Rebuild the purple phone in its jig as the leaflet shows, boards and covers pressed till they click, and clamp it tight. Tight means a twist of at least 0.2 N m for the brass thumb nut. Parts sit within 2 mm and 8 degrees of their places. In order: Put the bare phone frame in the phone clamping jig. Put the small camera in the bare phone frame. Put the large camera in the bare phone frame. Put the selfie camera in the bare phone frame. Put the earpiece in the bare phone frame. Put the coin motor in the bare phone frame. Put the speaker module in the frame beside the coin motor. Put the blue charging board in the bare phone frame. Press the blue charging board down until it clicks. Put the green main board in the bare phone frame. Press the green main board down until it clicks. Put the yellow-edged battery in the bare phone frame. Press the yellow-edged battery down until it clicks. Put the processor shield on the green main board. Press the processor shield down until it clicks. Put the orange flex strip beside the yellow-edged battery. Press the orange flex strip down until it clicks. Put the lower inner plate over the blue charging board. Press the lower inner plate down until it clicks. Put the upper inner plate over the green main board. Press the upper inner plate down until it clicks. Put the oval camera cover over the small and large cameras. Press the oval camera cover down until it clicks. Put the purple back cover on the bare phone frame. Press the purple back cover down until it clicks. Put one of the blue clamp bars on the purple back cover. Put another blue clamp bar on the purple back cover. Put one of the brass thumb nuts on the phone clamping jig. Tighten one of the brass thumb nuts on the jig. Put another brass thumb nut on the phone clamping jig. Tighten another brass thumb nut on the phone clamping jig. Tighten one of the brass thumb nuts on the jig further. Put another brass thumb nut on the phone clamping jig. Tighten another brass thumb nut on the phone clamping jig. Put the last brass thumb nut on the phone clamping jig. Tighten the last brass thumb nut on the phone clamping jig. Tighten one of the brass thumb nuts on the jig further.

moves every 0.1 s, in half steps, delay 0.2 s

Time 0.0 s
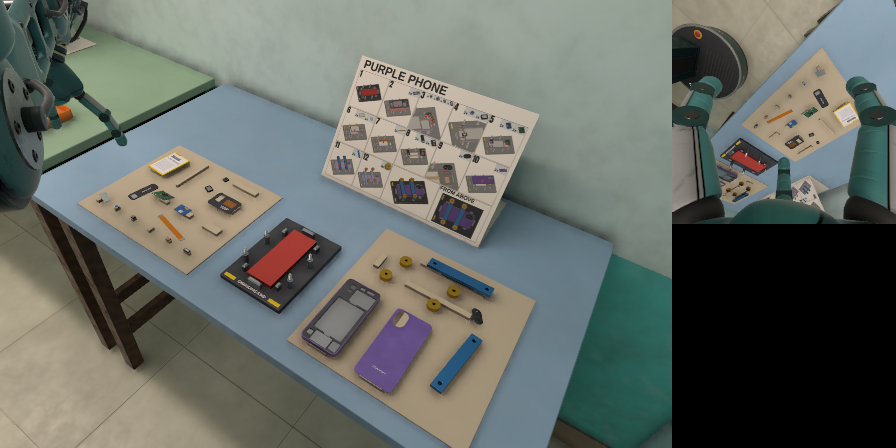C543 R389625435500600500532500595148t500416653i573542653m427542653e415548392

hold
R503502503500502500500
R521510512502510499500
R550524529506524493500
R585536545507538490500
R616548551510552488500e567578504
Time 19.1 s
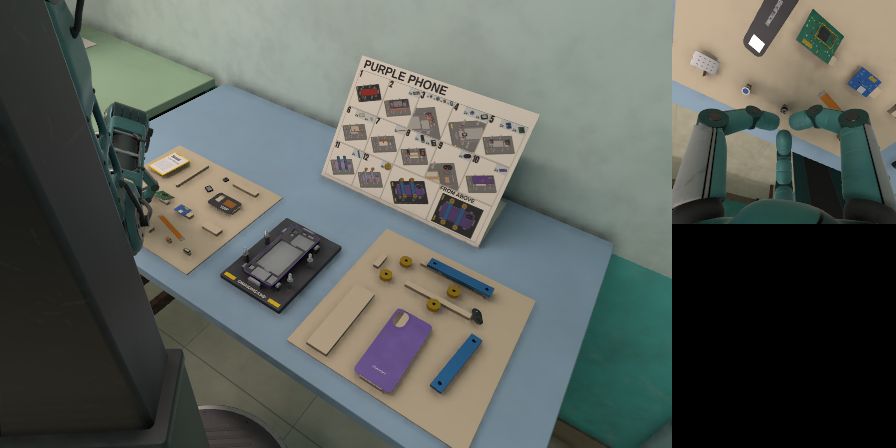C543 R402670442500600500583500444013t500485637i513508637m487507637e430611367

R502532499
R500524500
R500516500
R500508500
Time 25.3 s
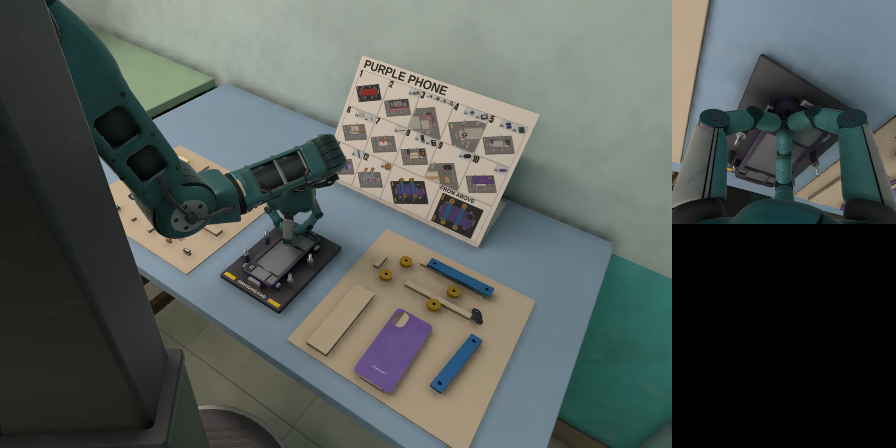C543 R489673429500600501582500443011t500486636i512507637m488507637e452607378

R498472499
R500464500
R500472500
hold
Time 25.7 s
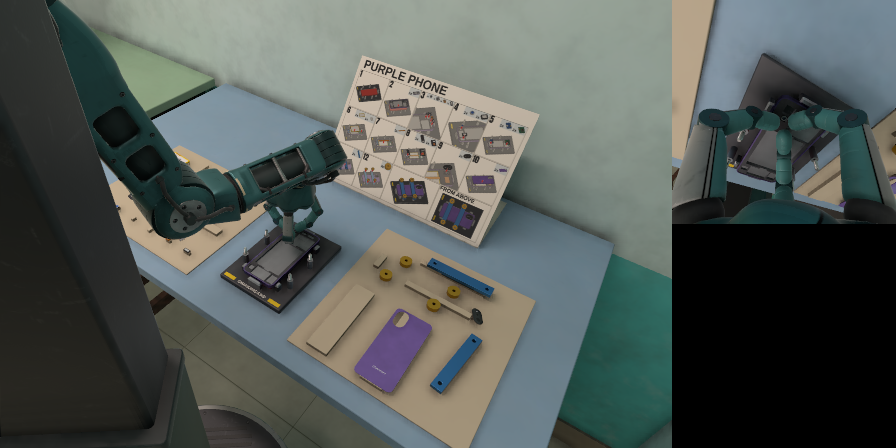C543 R489669429500600501582500443012t500486636i513507637m488507637e451607377

hold
hold
R486496521t500497500i503502500m497502500
R468494541500502500500
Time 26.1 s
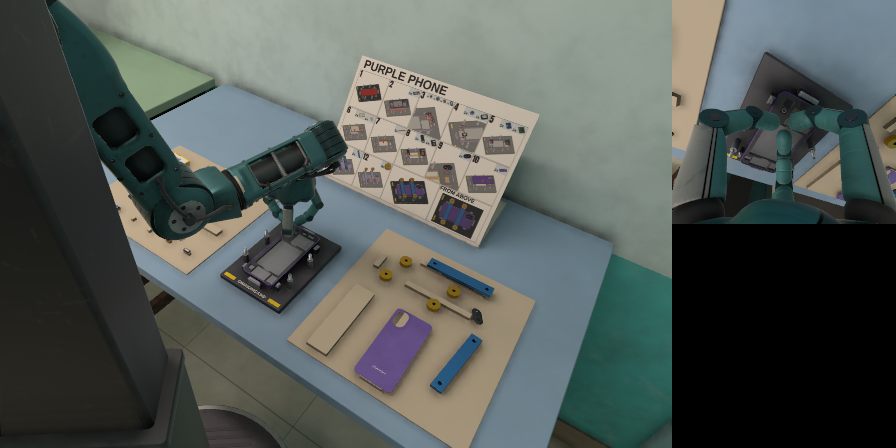C543 R489667429500600501582500443012t500486636i513507637m488507637e451607377

R446494566500506500500i502501500
R431498582500510500500
R424498593500512500500
R424500595500512500500
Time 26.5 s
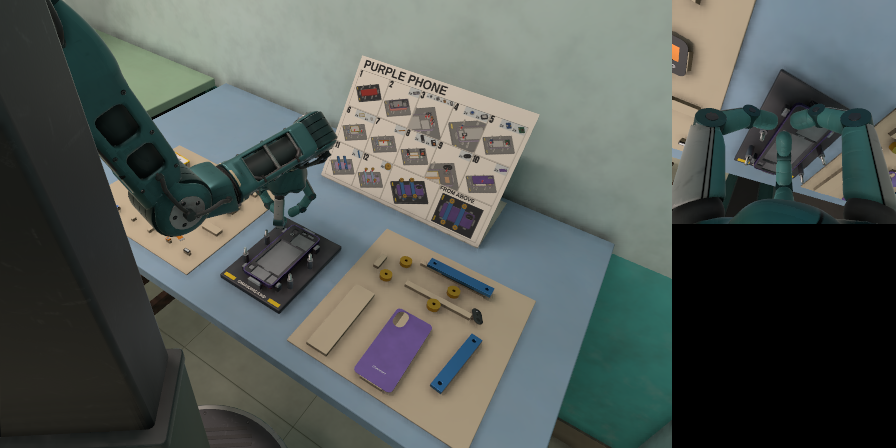C543 R480666438500600500581500441018t500483636i515509637m485509637e448607381

R424500593502514501500
R424500593501514502500
R424498593502514501500
R424500593502512501500
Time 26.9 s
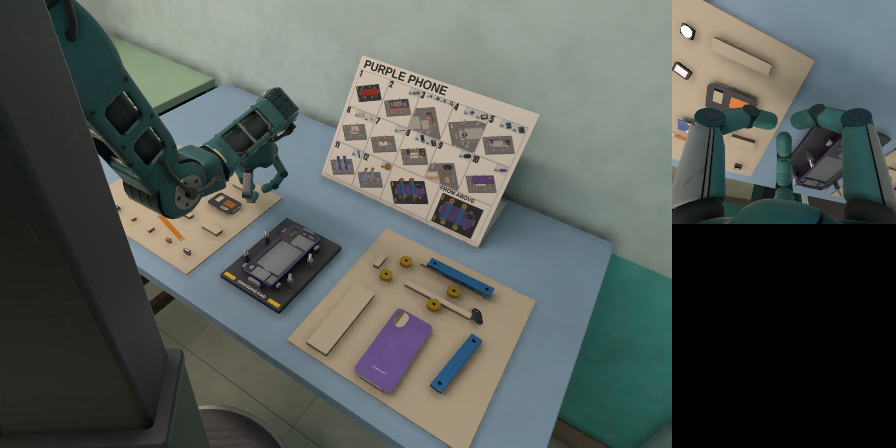C543 R464666458500600499575499434018t500483636i515509637m485509637e446605390

R431510582502510501500
R445518570502508501500
R465528544502506501500
R483530522502504501500
